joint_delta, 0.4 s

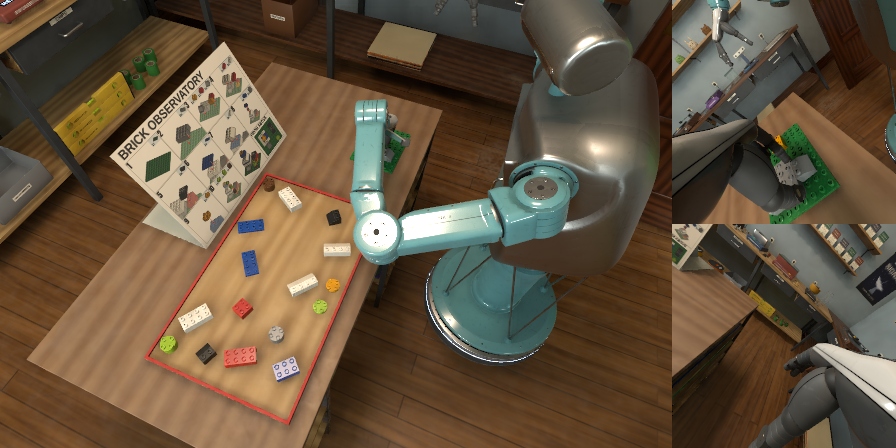R joints 126 98 -74 131 -95 91 -137, 419 -420 204, 0 0 -100, 98 -20 0, 96, tips 15 -12 123, 21 106 124, 4 106 125. L joints 88 31 -68 108 89 -71 -17, 479 19 60, -1 0 -100, -2 100 0, 23, tips 16 -20 124, 17 -72 126, 7 -45 67. Torso joints 144. Base. Camera 309 808 888, 20 -51 -83, -93 -37 1

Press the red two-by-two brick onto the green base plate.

L489653541539524504515503t499502500i498498500m499501507
